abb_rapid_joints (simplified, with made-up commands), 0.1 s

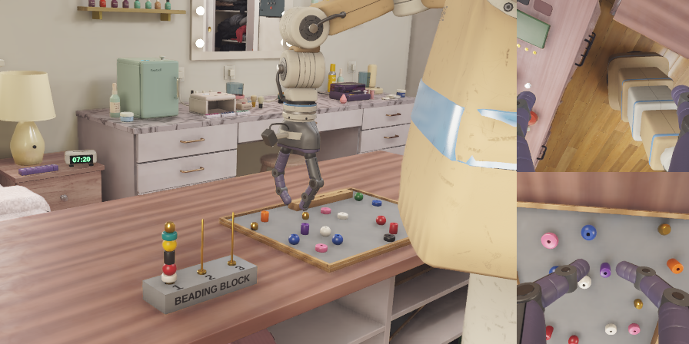R joints 94 59 -117 94 -67 1 152, 363 -435 83, -1 0 -100, 89 -45 -1, 25, tips 0 -21 146, 0 20 146. L joints 125 23 -122 78 -80 34 -132, 453 279 308, 0 0 -100, 0 -100 0, 126, tips 0 75 146, 0 -74 147. Torso joints 625. Base. Camera 55 604 410, 33 -91 -25, -93 -35 4
T_ROB_R: MoveAbsJ [94.4,58.5,-116.6,94.2,-67.0,0.8,152.0], v10, fine, tool0;
T_ROB_R: g_MoveTo 24.7;
T_ROB_R: Set_thumb [0.0,-21.0,146.3];
T_ROB_R: Set_index [0.0,20.2,146.2];
T_ROB_L: MoveAbsJ [124.7,23.1,-122.4,77.6,-80.5,34.2,-131.7], v10, fine, tool0;
T_ROB_L: g_MoveTo 126.1;
T_ROB_L: Set_thumb [0.0,74.6,146.0];
T_ROB_L: Set_index [0.0,-74.0,146.6];
Set_torso [625.4];
Set_base [0.0,0.0,0.0];

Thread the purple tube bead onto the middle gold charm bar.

T_ROB_R: MoveAbsJ [92.0,61.5,-117.1,91.7,-64.4,-0.1,149.2], v300, fine, tool0;
T_ROB_R: Set_index [0.0,20.8,146.3];
T_ROB_L: MoveAbsJ [124.7,23.1,-122.4,77.5,-80.5,34.3,-131.7], v10, fine, tool0;
